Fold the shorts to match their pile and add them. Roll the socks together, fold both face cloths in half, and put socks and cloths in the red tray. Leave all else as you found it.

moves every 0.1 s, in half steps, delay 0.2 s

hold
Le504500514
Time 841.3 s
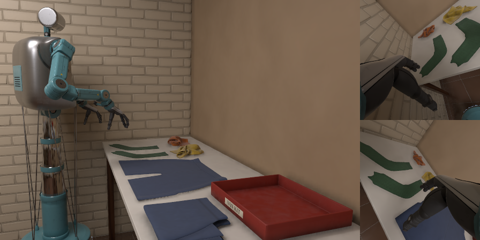C509 R403584705500600500575500566096t515488623i521606624m504606625e342523632 L347587770500600500425500434096t515512623i521394624m504394625e259546778

Le513498534
Le519496548
Le519494544
hold
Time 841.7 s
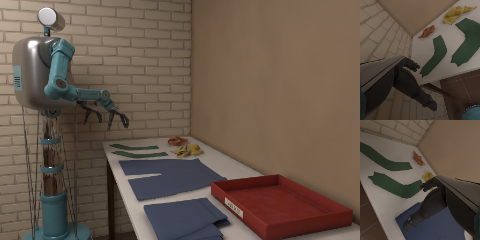C509 R403584705500600500575500566096t515488623i521606624m504606625e342523632 L347587770500600500425500434096t515512623i521394624m504394625e261546784

hold
hold
B500498500
B499492500
B498484500
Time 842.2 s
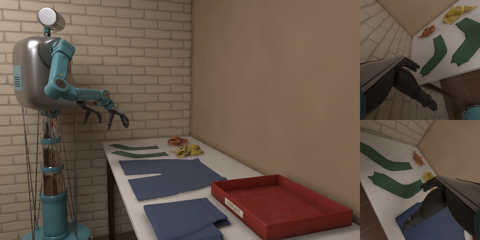C509 R403584705500600500575500566096t515488623i521606624m504606625e342523632 L347587770500600500425500434096t515512623i521394624m504394625e263545786

B497475500
B497466501
B496458501
B495452501
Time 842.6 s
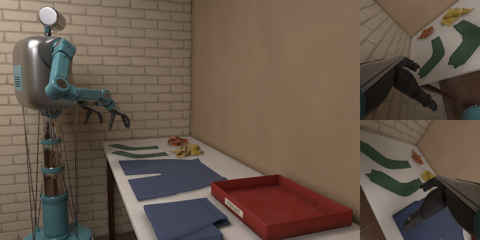C509 R408584698500600500575500566096t515488623i521606624m504606625e349523623 L352587763500600500425500434096t515512623i521394624m504394625e269545778

B494447500
B494442500
B494438501
B493435501
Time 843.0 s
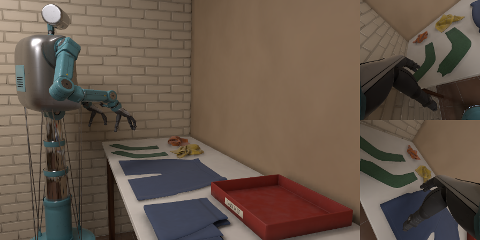C509 R421584680500600500575500566096t515488623i521606624m504606625e362523604 L365587745500600500425500434096t515512623i521394624m504394625e282545758

B493433501
B493433501
B493433501
B493435501
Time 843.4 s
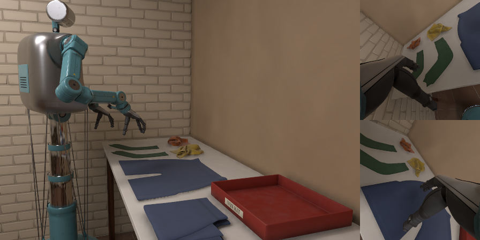C509 R439584656500600500575500566096t515488623i521606624m504606625e380523580 L382587721500600500425500434096t515512623i521394624m504394625e299545734

B494438501
B494441501
B494446500
B495452500
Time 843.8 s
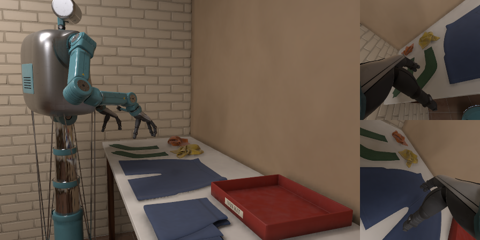C509 R456584633500600500575500567096t515488623i521606624m504606625e397523557 L399587697500600500425500434096t515512623i521394624m504394625e316545710

B496458501
B496465501
B497473500
B498482500
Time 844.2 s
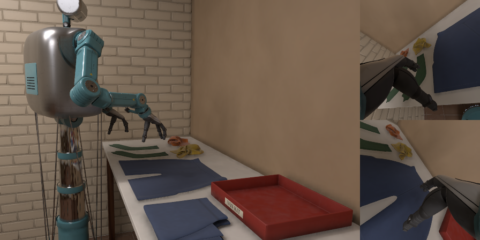C509 R468585616500600500574500567096t515488623i521606624m504606625e409523541 L411587680500600500425500433096t515512623i521394624m504394625e327545694

B499490500
hold
hold
hold
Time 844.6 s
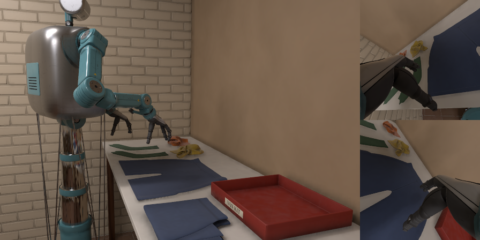C509 R472585610500600500575500567096t515488623i521606624m504606625e412523536 L415587674500600500425500433096t515512623i521394624m504394625e330545690

hold
hold
hold
hold
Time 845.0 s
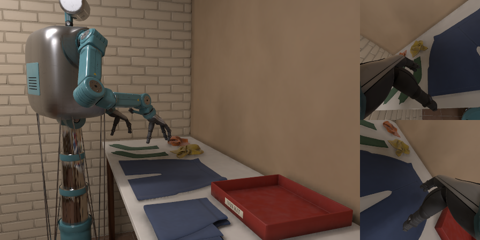C509 R472584610500600500575500567096t515488623i521606624m504606625e412523537 L415587675500600500425500433096t515512623i521394624m504394625e330545690

R502490488500514500500
R504480475500526500500
R502474471500532500500
R504474471500532500500
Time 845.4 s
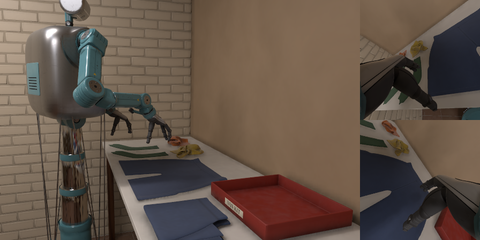C509 R472583609500600500579500562096t515488623i521606624m504606625e408524537 L415587675500600500425500433096t515512623i521394624m504394625e330545690

R503476469500532500500
R505476469500532500500
R506474471498532500500
R504474471498532500500
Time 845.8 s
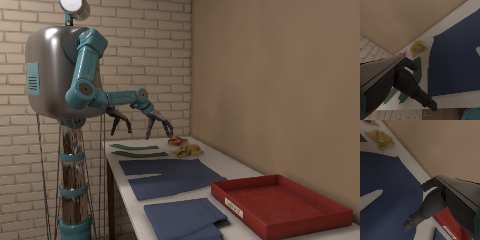C509 R473578602500600501591500541096t515488623i521606624m504606625e400526539 L415587675500600500425500433096t515512623i521394624m504394625e330545690

R504476471500532500500
R506476471500532500500
R506474471500532500500
R504474471500532500500
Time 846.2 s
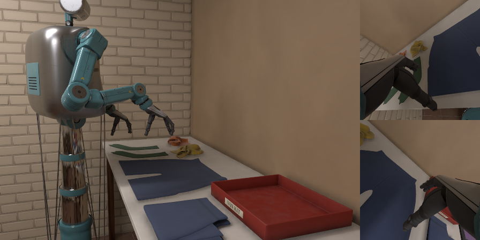C509 R474572596500600500598500519096t515488623i521606624m504606625e395529543 L415587675500600500425500433096t515512623i521394624m504394625e330545690

R504476471498532500500
R506476471498532500500
R506474473500532500500
R504474471500532500500
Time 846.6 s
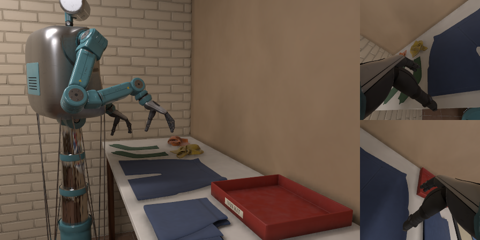C509 R475567589500600500600500495096t515488623i521606624m504606625e394532547 L415587675500600500425500433096t515512623i521394624m504394625e330545690

R504476471498532500500
R506476471500532500500
R506476471500532500500
R504476473498530500500e520508511
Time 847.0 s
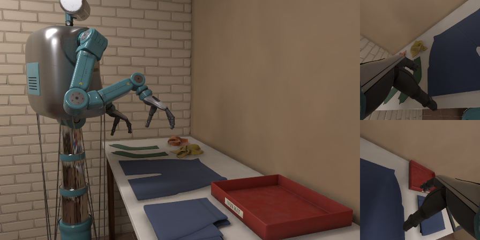C509 R476561583500600500596500471096t515488623i521606624m504606625e395535552 L415587675500600500425500433096t515512623i521394624m504394625e330545690

R502484484498518500500
hold
hold
R500502500500500500500
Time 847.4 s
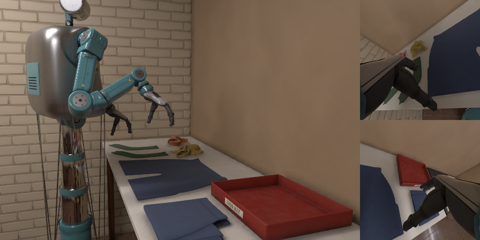C509 R477557579500600500589500455096t515488623i521606624m504606625e397536553 L415587675500600500425500433096t515512623i521394624m504394625e330545690

R497502496500502500500
R482510474500510500500
R466518448500518500500
R456524436500522500500e435470469
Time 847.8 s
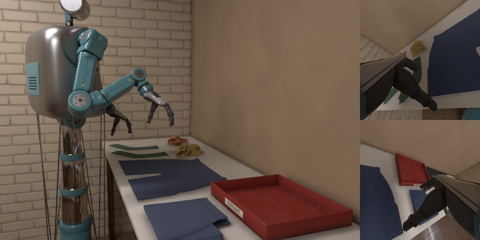C509 R475558577500600500588500453096t515488623i521606624m504606625e395536553 L415587675500600500425500433096t515512623i521394624m504394625e330545690

R454524436500522500500e442454450
R456524436500522500500e449444445
R458524435500522500500e451444455
R456524436500522500500e448454475
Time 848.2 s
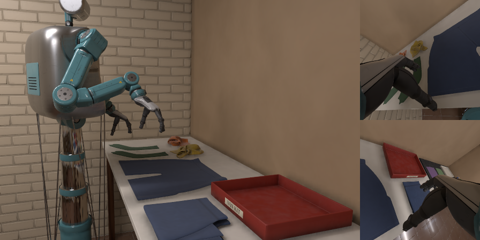C509 R466563563500600500579500439096t515488623i521606624m504606625e382527545 L415587675500600500425500433096t515512623i521394624m504394625e330545690

R456524438500522500500e445468498
R456522438500522500500e445476510
R456522436498524500500e449478514
R456524436498524500500e453480513
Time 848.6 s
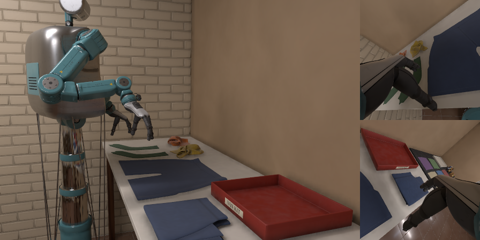C509 R457568549500600501568500427096t515488623i521606624m504606625e370519542 L415587675500600500425500433096t515512623i521394624m504394625e330545690

R459522441500520500500
R474514461500512500500
hold
hold
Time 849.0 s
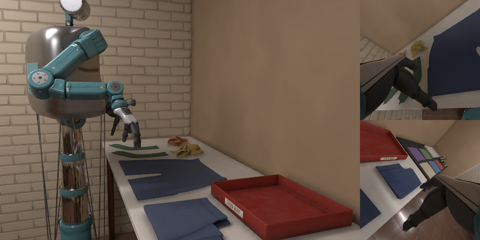C509 R449573537500600500557500418096t515488623i521606624m504606625e362516545 L415587675500600500425500433096t515512623i521394624m504394625e330545690

R500500502
B500500501
B497495509
B492487525
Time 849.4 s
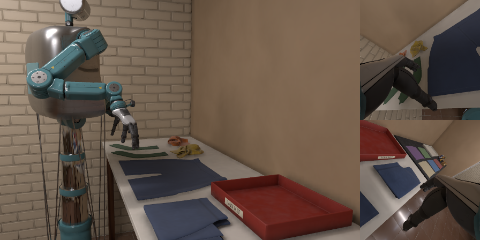C509 R449573538500600500557500418096t515488623i521606624m504606625e362516545 L415587675500600500425500433096t515512623i521394624m504394625e330545690

B487478542
B484470554
B482466561
B481465563
